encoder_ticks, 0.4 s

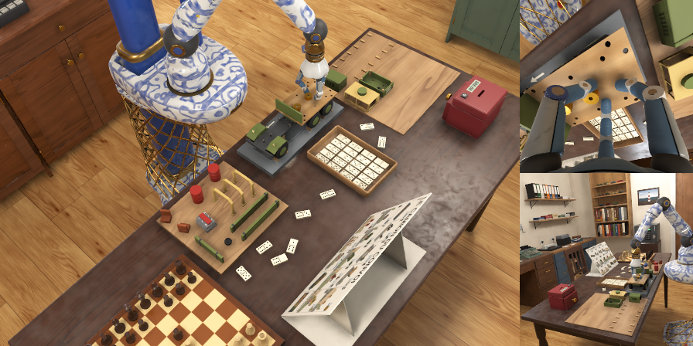R joints -34 30 3 115 -4 35 12, 397 246 109, 1 -1 -100, 88 47 1, 30, tips 0 -24 147, 20 12 147, -20 11 147. Torso joints 529. Base. Camera 1156 -805 1398, -42 42 -80, 76 65 -6
1660,2387,2081,3355,2007,2448,2180,30,0,-24,147,20,12,147,-20,11,147,529,0,0,2048

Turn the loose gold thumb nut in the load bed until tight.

1675,2350,2081,3425,2007,2412,2168,29,0,-22,146,20,11,147,-20,11,147,529,0,0,2048
